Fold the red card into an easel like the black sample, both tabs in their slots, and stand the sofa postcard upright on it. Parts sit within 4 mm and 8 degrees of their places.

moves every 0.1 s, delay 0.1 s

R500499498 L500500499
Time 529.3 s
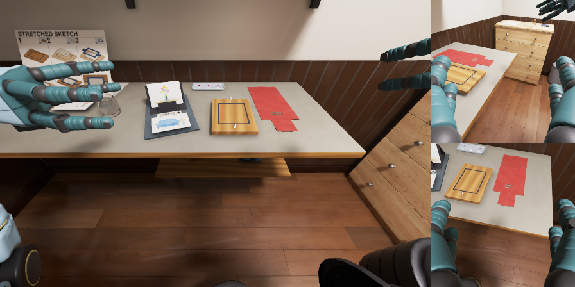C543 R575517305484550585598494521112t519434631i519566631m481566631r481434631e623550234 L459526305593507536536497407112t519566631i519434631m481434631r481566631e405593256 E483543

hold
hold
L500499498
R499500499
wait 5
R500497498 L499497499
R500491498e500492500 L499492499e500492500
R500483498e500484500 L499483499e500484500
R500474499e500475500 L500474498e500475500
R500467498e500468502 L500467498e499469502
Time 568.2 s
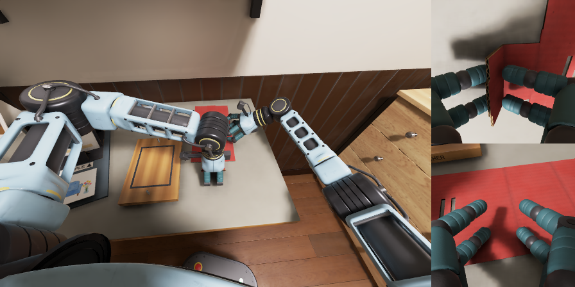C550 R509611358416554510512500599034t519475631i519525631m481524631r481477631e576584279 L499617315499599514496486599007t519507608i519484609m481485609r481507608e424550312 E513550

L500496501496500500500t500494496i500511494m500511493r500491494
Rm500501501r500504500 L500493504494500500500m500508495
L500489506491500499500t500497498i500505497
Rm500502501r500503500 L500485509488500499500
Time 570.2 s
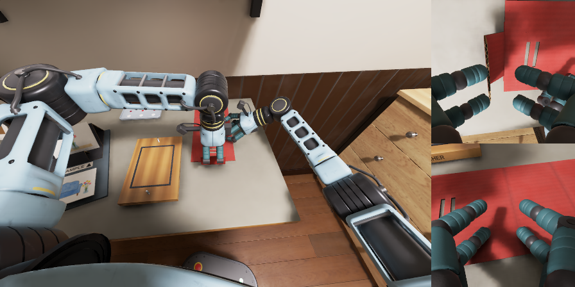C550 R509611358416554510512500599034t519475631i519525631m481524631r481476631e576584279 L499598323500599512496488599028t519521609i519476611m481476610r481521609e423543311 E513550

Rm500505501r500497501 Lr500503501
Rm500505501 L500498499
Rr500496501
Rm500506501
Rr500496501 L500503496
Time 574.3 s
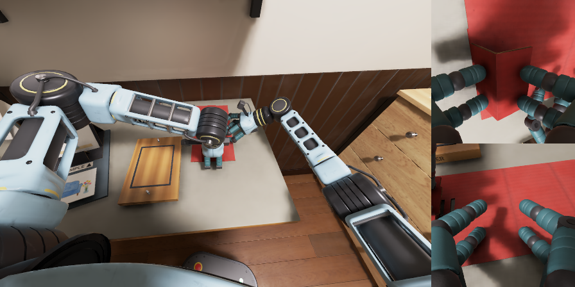C550 R509611358416553510512500599034t519475631i519525631m481527631r481470631e576584279 L498614333499594533496467594028t519523608i519478608m481478608r481522608e424546312 E513550

Rm500497500 L500507497488500500500r500497499
Rr500505500 L500506497490500500500t500497500
Rr500506500 L500505497493500500500i500501500m500502500r500497500
Rm500497500r500507500 Lt500498500i500502501
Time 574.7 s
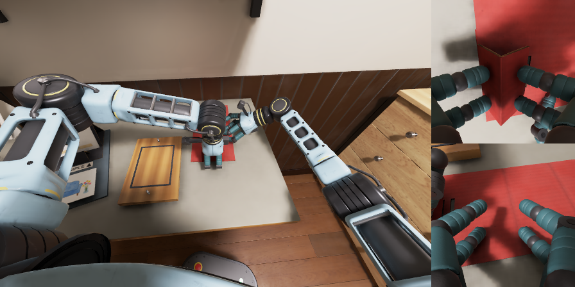C550 R509611358416553510512500599034t519475631i519525631m481527631r481470631e576584279 L498616331499598522496478598024t519520608i519480607m481480607r481519607e424547312 E513550

Rm500496500r500508499 Lt500498499i500502500
Rr500509499 Lt500498499i500503500m500501501r500498500
Rr500509499 Lm500501501r500497500
Rr500510499 Lt500498500
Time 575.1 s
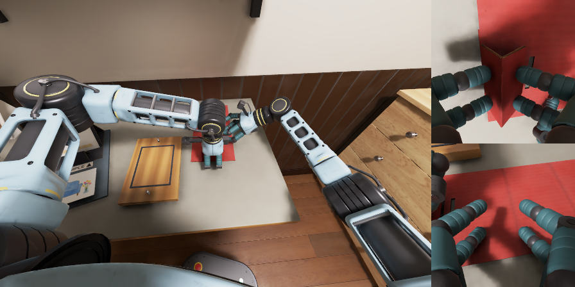C550 R509611358416553510512500599034t519475631i519525631m481527631r481471632e576584279 L498616331499598520496480598021t519519607i519482607m481482607r481518608e424548312 E513550

Rm500495499r500511498 Lt500499500r500498500
Rm500494499 Li500501500m500499501r500499500
Rr500512498 Lt500501500i500499500r500501500
Rr500513498 L500503500m500498501
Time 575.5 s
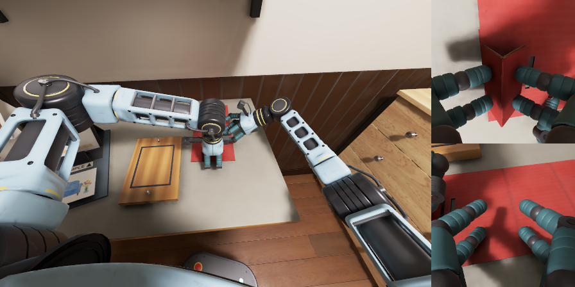C550 R509611358416553510512500599034t519475631i519525631m481527631r481471632e576584279 L498616331499598520496480598020t519518608i519482608m481481608r481518608e424548312 E513550

Rm500493499 L500505500t500501501
Rr500513498 L500506500i500499501r500501501
L500505501
L500504502i500499501
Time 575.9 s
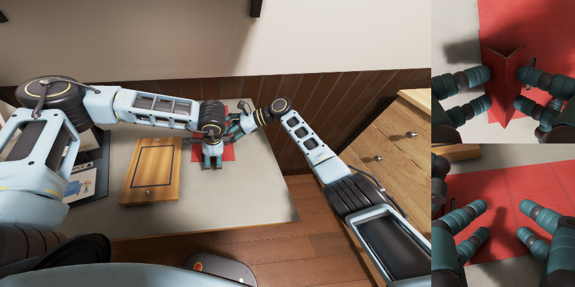C550 R509611358416553510512500599034t519475631i519525631m481524631r481476631e576584279 L498617331499598520496480598023t519520608i519481608m481480608r481520608e424548312 E513550

Rr500509498 L500504502
L500505502
Rm500498500r500507499 L500506502
L500506502
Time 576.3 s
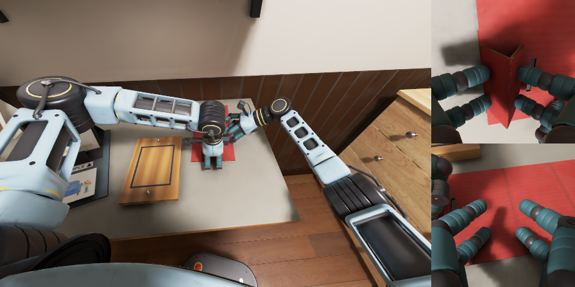C550 R509611358416553510512500599034t519475631i519525631m481524631r481477631e576584280 L498617332499598520496480598024t519520609i519480608m481480608r481520609e424549312 E513550

Rm500498500r500506499 L500507502r500499500
Rm500498500r500505499 L500505502i500501500r500498499
Rm500499500r500504499 L500504502t500499499m500501501
Lt500498499i500502500
Rr500503499 Lr500497499
Li500503500m500502501
Rm500500501r500502500
Rm500501500
Rr500501500
R502504500 L500503502t500497499i500504499m500503500r500496498
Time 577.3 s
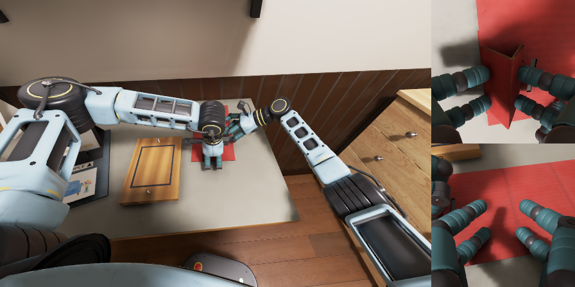C550 R509611358416553511512500599034t519475631i519525631m481524630r481477630e576584280 L499618332500598520496480598023t519520608i519480607m481480608r481520609e425549312 E513550

R504494501m500502501 L500502502
R508487498500499499500r500500501 L500501500
R511485492500498499500r500499501 L501501497
R513488482500496500500r500497501 L502501490
R515494472500495500500 L504501481501499500500
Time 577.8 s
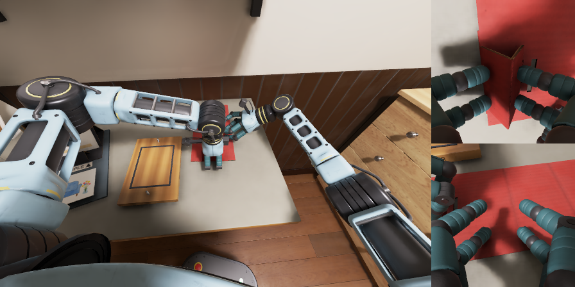C550 R511608356417554509511500599034t519475631i519525631m481526631r481477631e579584277 L498617330499598520496480598023t519520608i519481607m481480608r481520608e424548311 E513550

R516497463500493500500r500498500 L505501471501497500500
R517498456500493500500 L507501463501496500500
R518498450500492500500 L508501457500496500500e512497503
R519499445500491500500 L509502452500495500500
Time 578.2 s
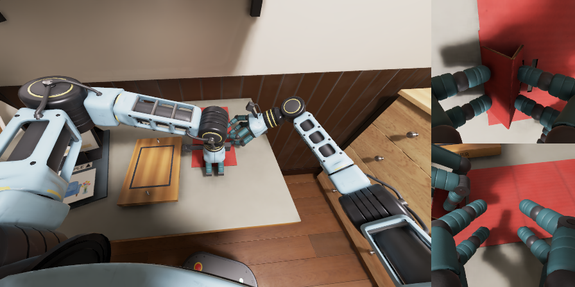C550 R516606345416555504505500600034t519475631i519525631m481526631r481475631e589589270 L500617322499598520493480598022t519520609i519481607m481480608r481520608e426548311 E513550

R518499442500490500500e533511468 L510502448500495501500
R515499440499490500500e531508467 L510502446500495501500
R511499440499490501500 L510502446500495500500
R509499442499490501500 L510502448500495500500
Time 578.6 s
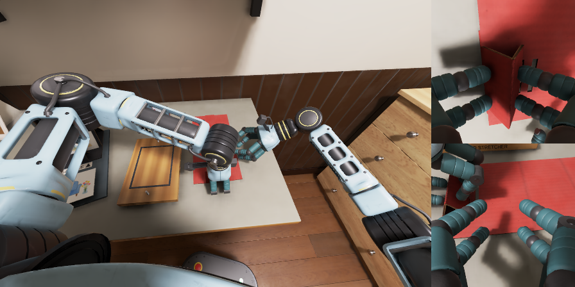C550 R521606327416555497496499600034t519475631i519525631m481526631r481475631e599593259 L503617306497598520488480597022t519520609i519481607m481481608r481520608e433547313 E513550

R507499445499490500500 L509502452500495500500
R506498451499491500500 L507502458500496500500
R505498458499492500500 L506502466500497500500
R504498467500493500500 L504501475
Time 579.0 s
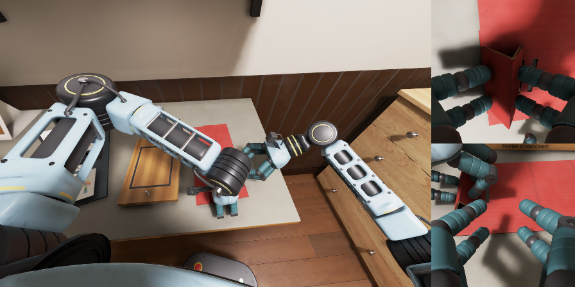C550 R524606310417555489486499599034t519475631i519525631m481526631r481475631e605594250 L506617292497598520482480596022t519520609i519481607m481481608r481520608e442549314 E513550

R503499476500494500500 L502501483t500498499i500502499m500501500r500498499
R502500486 L501501490t500499500i500501500m500501500r500499500
Lt500502500i500498500m500498500r500502500
L499500498501499500500
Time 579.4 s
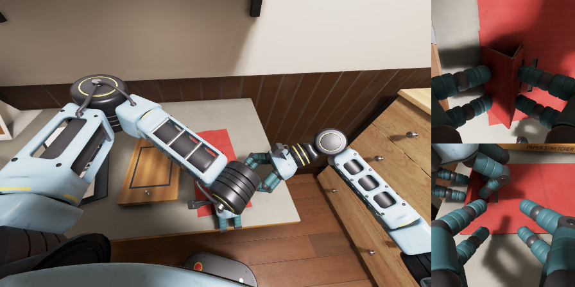C550 R525605302418555484480499598034t519475631i519525631m481526631r481475631e607594247 L507617287496598520481480596022t519520609i519481607m481481608r481520609e445549315 E513550

L499494499t500499500i500499502m500500501r500499500
L499480499t500499500i500500501
L499470504499500500500t500497499i500504499m500504499r500495498
L496467518497500500500t500499501i500500501m500500501r500500501
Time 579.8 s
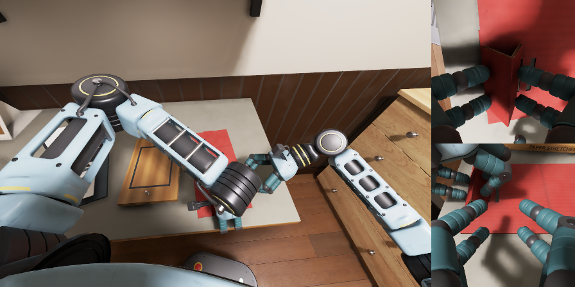C550 R525605302418555483480500598034t519475631i519525631m481526631r481475631e607594247 L507614287496598520481479596024t519520609i519480608m481480609r481520609e444547314 E513550

R499499499 L492473535495500499500t500500501i500500501r500501501
L489482551493500499500
R497500499 L486490561492500498500
R493501498 L486494566491500498500
